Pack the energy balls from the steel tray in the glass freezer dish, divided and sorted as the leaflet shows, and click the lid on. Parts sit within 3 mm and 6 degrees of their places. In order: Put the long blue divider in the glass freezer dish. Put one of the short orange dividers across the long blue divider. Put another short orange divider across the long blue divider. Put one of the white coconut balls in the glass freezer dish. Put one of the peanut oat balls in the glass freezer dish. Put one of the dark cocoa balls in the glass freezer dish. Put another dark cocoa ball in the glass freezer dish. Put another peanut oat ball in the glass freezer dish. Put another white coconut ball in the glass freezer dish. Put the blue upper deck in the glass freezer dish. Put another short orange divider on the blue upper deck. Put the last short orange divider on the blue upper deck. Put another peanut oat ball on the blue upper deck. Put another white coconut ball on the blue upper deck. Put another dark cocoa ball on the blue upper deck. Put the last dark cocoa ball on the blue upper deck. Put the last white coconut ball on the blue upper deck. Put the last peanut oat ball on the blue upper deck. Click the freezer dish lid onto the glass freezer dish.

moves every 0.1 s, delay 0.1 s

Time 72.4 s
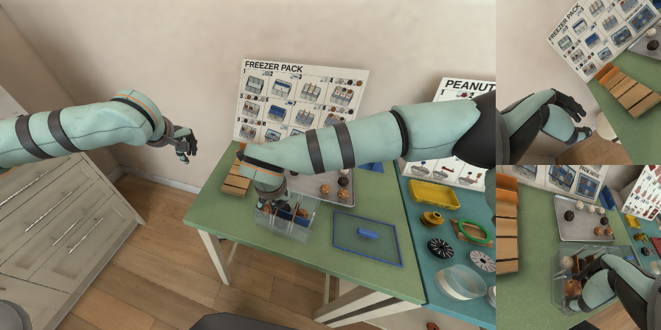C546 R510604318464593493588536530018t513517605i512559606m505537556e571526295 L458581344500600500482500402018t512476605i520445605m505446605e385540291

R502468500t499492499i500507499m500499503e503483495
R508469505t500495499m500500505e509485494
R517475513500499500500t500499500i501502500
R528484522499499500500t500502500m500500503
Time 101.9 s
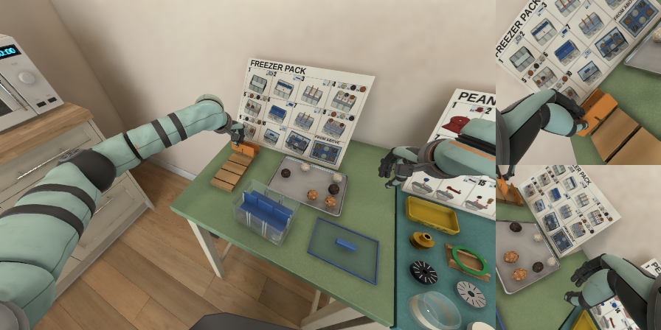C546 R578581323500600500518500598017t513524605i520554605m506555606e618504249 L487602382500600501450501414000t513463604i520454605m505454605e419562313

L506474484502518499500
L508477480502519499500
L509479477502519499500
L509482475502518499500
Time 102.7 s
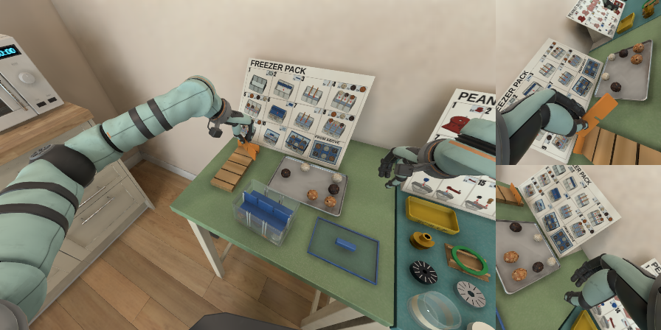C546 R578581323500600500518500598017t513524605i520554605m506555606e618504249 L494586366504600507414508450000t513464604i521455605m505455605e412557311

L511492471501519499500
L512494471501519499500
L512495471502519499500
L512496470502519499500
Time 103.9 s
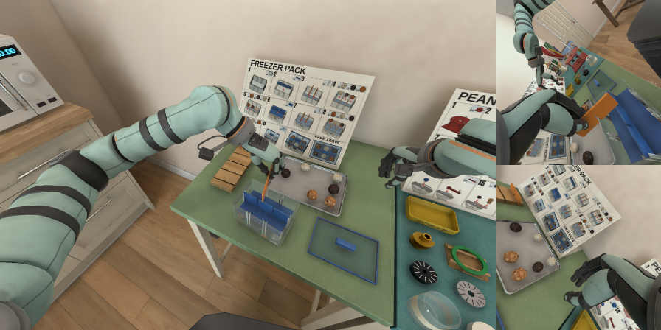C546 R578581323500600500518500598017t513524605i520554605m506555606e618504249 L510582329515598510406511533000t513464604i521455605m505455605e417562312

L508505479502514499500
L505505485501510500500
L502503492500505500500
L500500497500502500500
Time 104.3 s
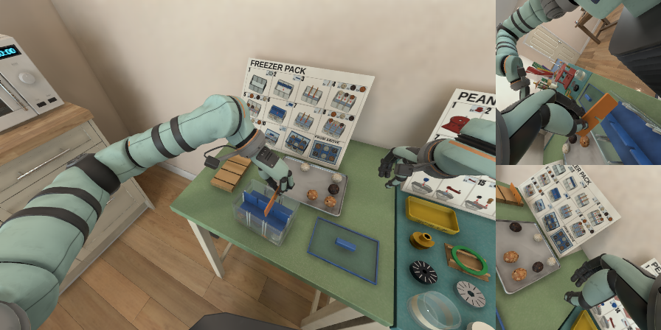C546 R578581323500600500518500598017t513524605i520554605m506555606e618504249 L515585319519598508417511555000t513464604i521455605m505455605e422565313

hold
hold
L499503501499500500500
L499508503498500500500t506466478i494520489
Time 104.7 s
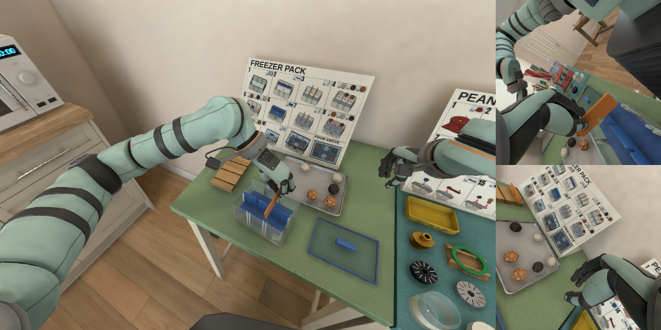C546 R578581323500600500518500598017t513524605i520554605m506555606e618504249 L515585318519598508419511557000t513464604i521455605m505455605e422565313

L499508502498500500500
L499506500
L499504498
L499503498
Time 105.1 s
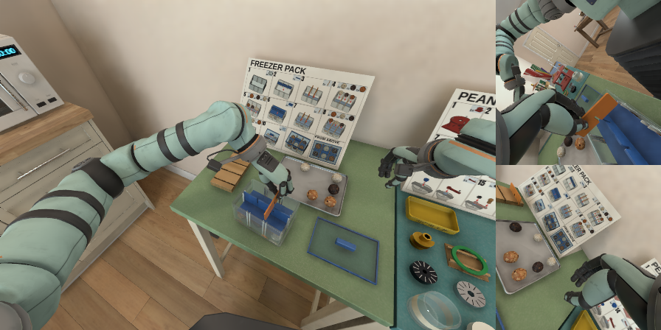C546 R578581323500600500518500598017t513524605i520554605m506555606e618504249 L515588319519598505419512557000t513464604i520455605m505455605e422567312

L499503499497500502500
L500504500493500505500
L501505502491500506500
R500499499 L502505502491500506500
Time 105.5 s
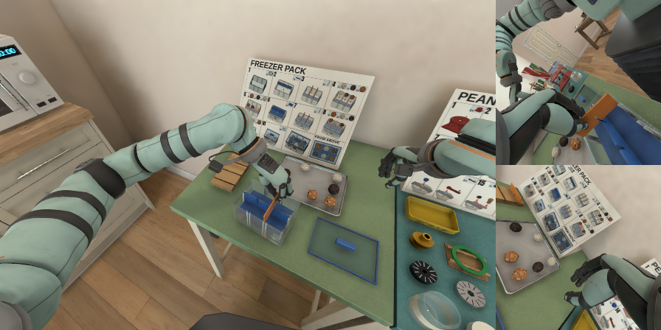C546 R578581323500600500518500598017t513524605i520554605m506555606e618504249 L515591319515599500418512556000t513464604i520455605m505455605e424567313

L501503501494500504500
L501501501
hold
hold
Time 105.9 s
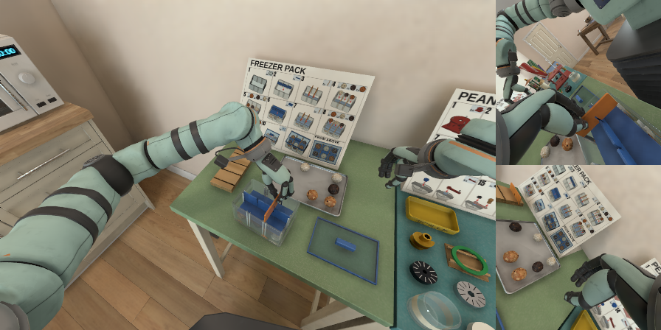C546 R578581323500600500518500598017t513524605i520554605m506555606e618504249 L516593320509599491417513555000t513464604i520455605m505455605e427567314

hold
L499504499
L499509499
L499511499
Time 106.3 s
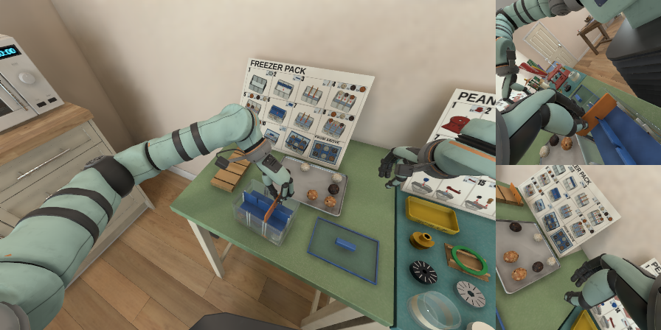C546 R578581323500600500518500598017t513524605i520554605m506555606e618504249 L516595320510599491417513555000t513464604i520455605m505455605e427567314

L499511499
L499509499
L499505499
L499502499
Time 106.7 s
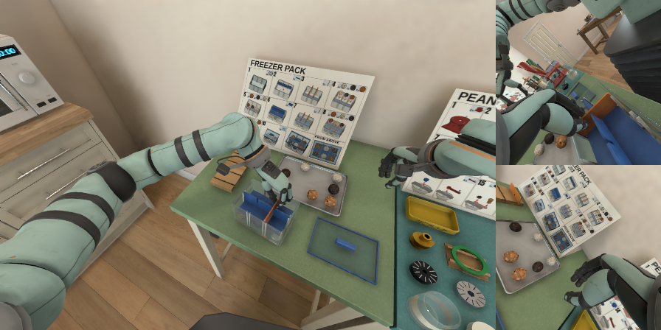C546 R578581323500600500518500598017t513524605i520554605m506555606e618504249 L516600320510599491417513555000t513464604i520455605m505455605e427570313

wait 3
Lt503481492i497511496m499510495
Lt500499500i500501500m500501500
Lt500501500i500499500m500499500
Lt500501500i500498500m501498500
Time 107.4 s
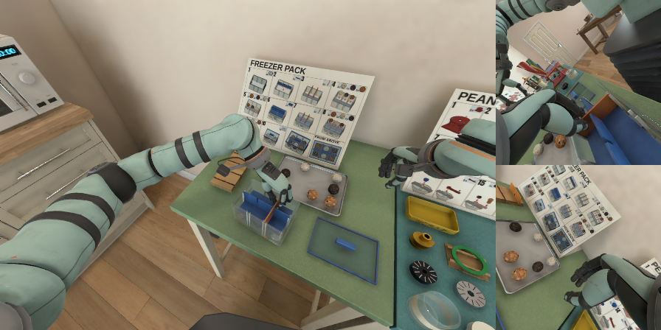C546 R578581323500600500518500598017t513524605i520554605m506555606e618504249 L516600320510599491417513555000t513465605i520454606m504454606e427571313

Lt500501499i500498499m500498499
Lt500502499i500498499m500498499
Lt500510499i500492499m500492499
Lt500509500m500493500
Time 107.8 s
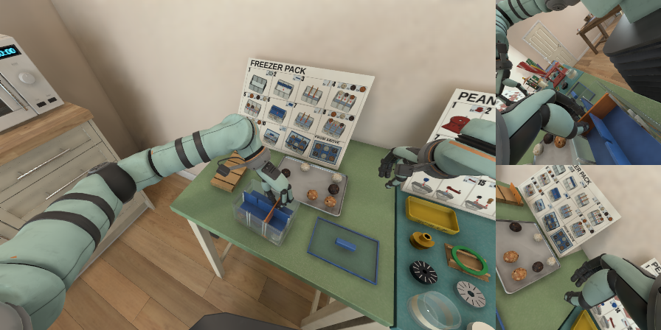C546 R578581323500600500518500598017t513524605i520554605m506555606e618504249 L516600320510599491417513555003t513467604i520451605m505451605e427571312

Li500495501m500495501
Lm500499501
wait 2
L500498499
L500497499
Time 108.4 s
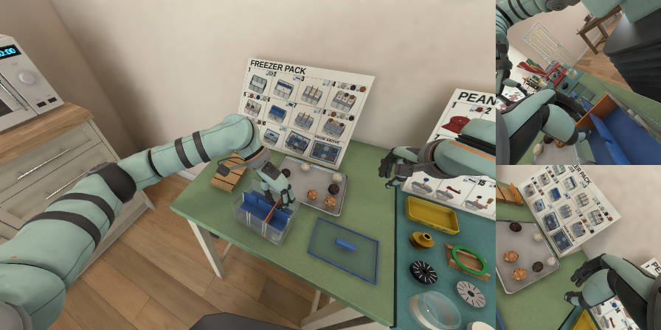C546 R578581323500600500518500598017t513524605i520554605m506555606e618504249 L515600320510599491417513555018t513475604i520445606m505445605e427571312

L499491499
L499480499
L498475501500497501500
L497477506500491501500
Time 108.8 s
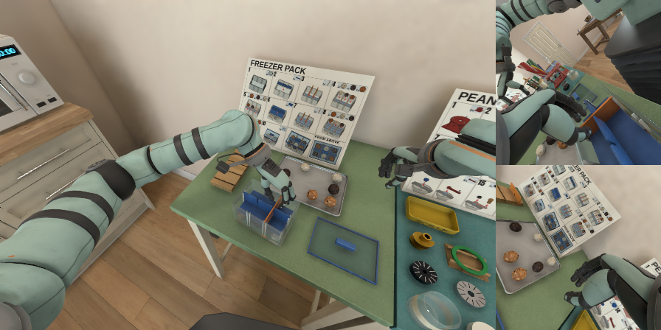C546 R578581323500600500518500598017t513524605i520554605m506555606e618504249 L516598320510599491417513555018t513475604i520445606m505445605e427568313

L495482514500486501500
L492486522500483501500
L490490526500482501500
L489493528500482501500
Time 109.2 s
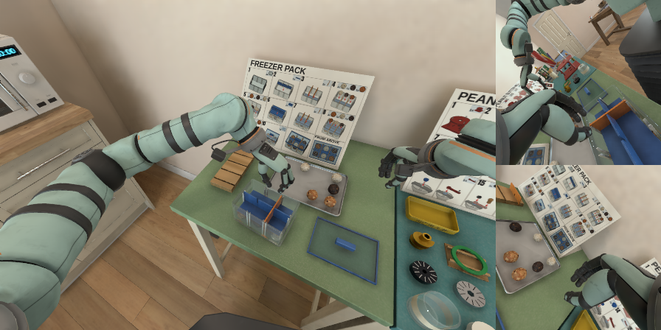C546 R578581323500600500518500598017t513524605i520554605m506555606e618504249 L514589325509599493410511541018t513475604i520445606m505445605e423563314

L490496528500482501500
L490498528500481502500
L490499529500481502500
L490500529500481501500
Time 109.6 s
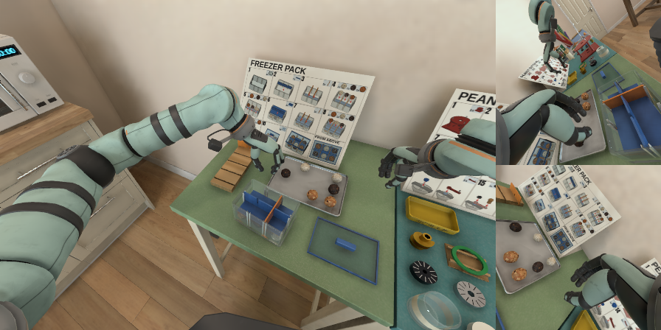C546 R578581323500600500518500598017t513524605i520554605m506555606e618504249 L509587339508600495401509511018t513475604i520445606m505445605e419559314

L490501528501482501500
L490502528501482502500
L490502528501481502500
L491502528501481502500
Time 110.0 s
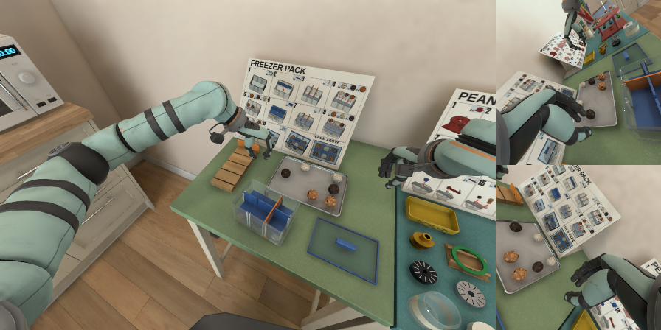C546 R578581323500600500518500598017t513524605i520554605m506555606e618504249 L505588352507600497402507483018t513475604i520445606m505445605e418558313

L491503528500482501500
L491504528500482501500
L490505527501481502500
L491506527501481502500
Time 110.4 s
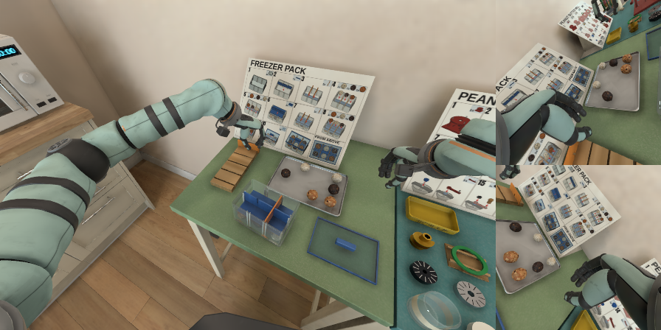C546 R578581323500600500518500598017t513524605i520554605m506555606e618504249 L501590364506600498409505459018t513475604i520445606m505445605e419556314

L491506527501481502500
L491507527501481502500
L491508527500481502500
L491509527500482502500
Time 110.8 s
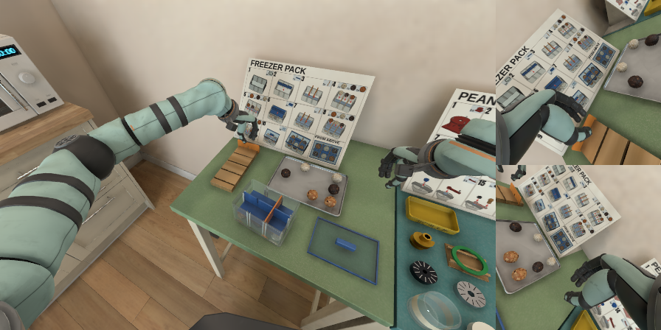C546 R578581323500600500518500598017t513524605i520554605m506555606e618504249 L497593378503600499427502432018t513475604i520445606m505445605e422555315

L492511525501482502500
L493513522501482502500
L495513517501485501500
L497514509501491501500
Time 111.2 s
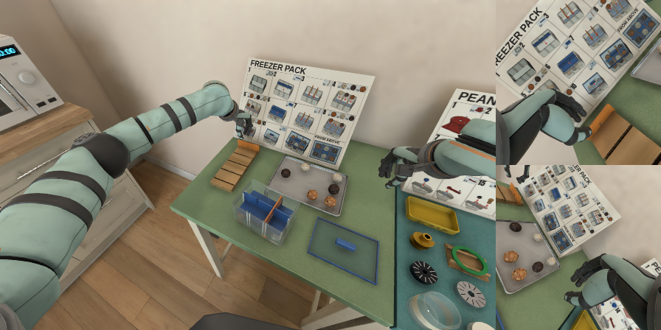C546 R578581323500600500518500598017t513524605i520554605m506555606e618504248 L493599390501600499448500415018t513475604i520445606m505445605e429555317

L498511502501495501500
hold
hold
hold
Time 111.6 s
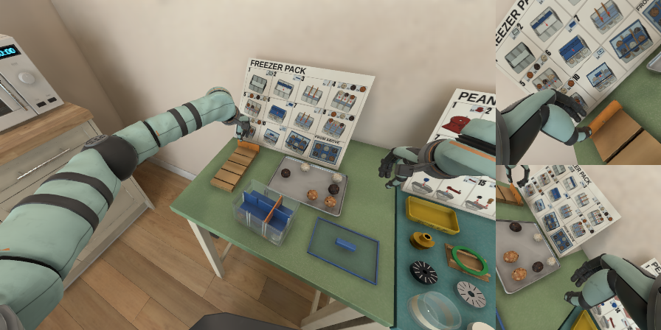C546 R578581323500600500518500598017t513524605i520554605m506555606e618504248 L492603392500600500456500410018t513475604i520445606m505445605e431557317

L500507498t500498501i500505500m500503500
L500514498t500496501i500507500m500505500
L500513499m500505500
L499508499t500494500i499507500m500506500
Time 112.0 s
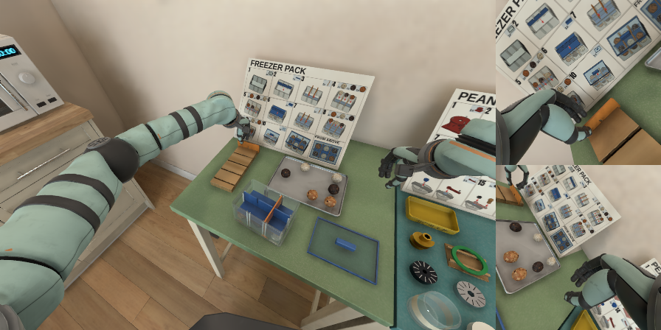C546 R578581323500600500518500598017t513524605i520554605m506555606e618504249 L492607392500600500456500410014t513474605i521449606m505448606e432559317

L499503498t500494500i499507500m500505500
Lt500494499i500506499m500506499
Lt500494500m500506500
Lt500492497i499506498m500503498
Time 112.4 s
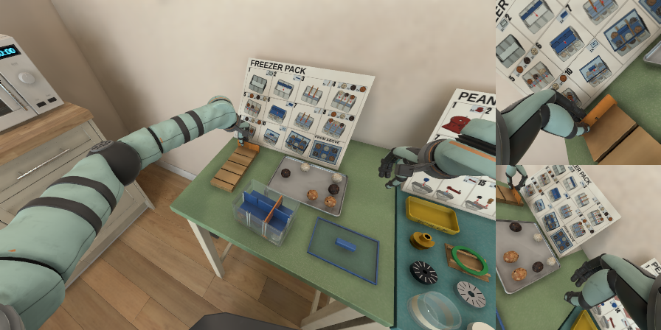C546 R578581323500600500518500598017t513524605i520554605m506555606e618504248 L492609392500600500456500410002t513469605i520455606m505454605e432560316

Lt502477490i496512495m499508495
L500498499t505466479i494518491m499514490
L500492499t506464476i494521489m499516489
L499485498500501500500t506465477i494522488m499517489
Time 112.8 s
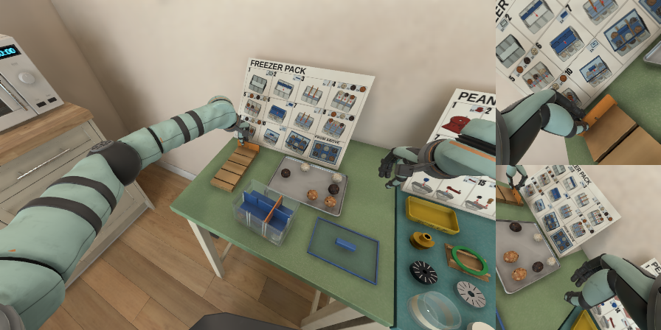C546 R578581323500600500518500598017t513524605i520554605m506555606e618504248 L492609392500600500456500410000t513466604i520456606m504456605e432560316

L499481497501505500500
L499479496501510499500t505466478
L500476492502514499500
L501474487502517499500
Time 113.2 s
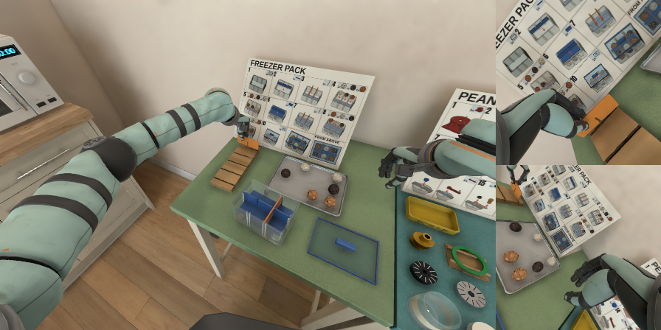C546 R578581323500600500518500598017t513524605i520554605m506555606e618504248 L492602392501600501449501414000t513465604i520456606m506456604e430557317

L502474483502518499500
L503477479502518499500
L504480476502519499500
L504482474502519499500
